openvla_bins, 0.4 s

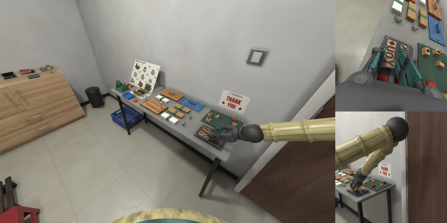R 283 144 755, -51 18 84, 65 -56 51, 32. Base. Camera 641, 0 -79 -61

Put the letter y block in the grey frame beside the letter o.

127 134 132 127 128 128 51 128 128 128
